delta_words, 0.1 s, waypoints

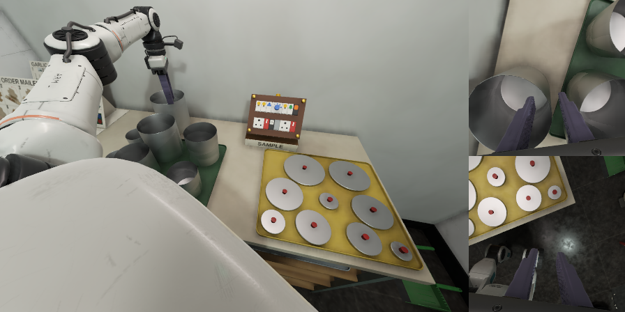R 364 237 10, 0 100 0, 74 0 -67, 32. L -277 314 650, 0 100 0, 22 0 -97, 40. Base. Head 42 46. Camera 506, 0 72 69, 100 0 0

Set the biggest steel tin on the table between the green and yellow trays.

R left 1 tipaway 0 L left 9 up 1 near 4 tipaway 1 E499500
